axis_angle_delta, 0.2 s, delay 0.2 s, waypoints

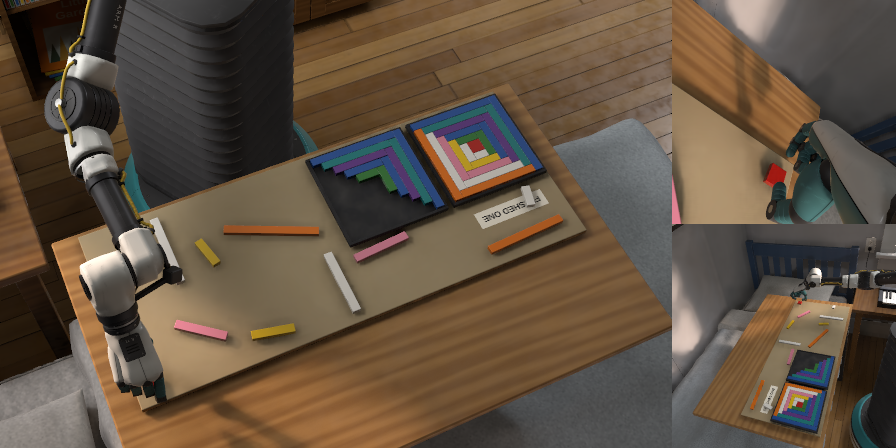R 428 -720 39, 0 0 -100, 84 -54 0, 21, tips 17 22 107, 17 72 107, 6 43 74, -10 40 66, -22 39 60. Base. Camera 956 -1077 1563, -25 45 -86, 84 55 4

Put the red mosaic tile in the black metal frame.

position: 0.1 0.0 -0.7; rotation: -0.04 0.08 -1.00 0.6; gripper: 2.1; thumb: 0.0 0.0 0.0; index: 0.0 0.0 0.1; middle: 0.0 0.0 -0.1; ring: 0.0 0.0 0.0; little: 0.1 0.0 -0.1
base: 0.0 0.0 -0.1
